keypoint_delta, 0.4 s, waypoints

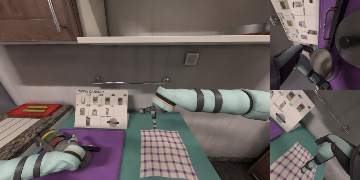R 91 332 353, 0 100 0, 4 0 100, 81, tips 13 -10 103, 18 89 104, 3 90 105. L -380 501 306, -75 66 2, 8 12 -99, 81, tips 12 22 97, 18 -100 97, 3 -101 98. Base. Camera 578, 0 43 90, 100 1 0

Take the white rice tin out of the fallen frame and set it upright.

R500500500 L490509500499500500500500500t500495502i500504502m500503501 B500500500
